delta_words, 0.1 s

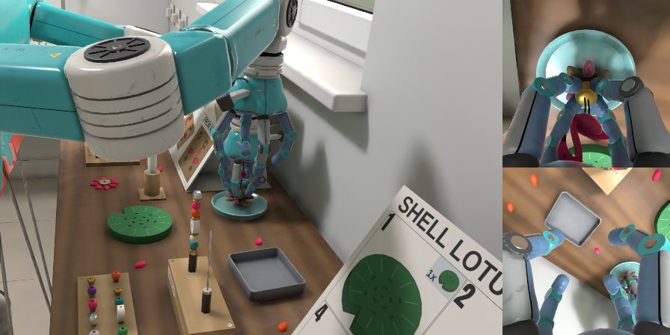R 27 296 729, 0 100 0, -24 0 97, 61, tips 0 -37 123, 37 0 123, 0 37 123, -37 0 123. L 20 462 968, 0 100 -1, 96 -1 -28, 16, tips 0 15 123, 14 0 122, 0 -15 123, -15 0 123. Base. Camera 507, 3 39 92, 100 -9 0

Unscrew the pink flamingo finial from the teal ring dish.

R down 1 open 1t500500500i500500500m500500500r500500500 L down 3 near 1 ccw 28 close 15t500489495i485500492m500517491r516500492
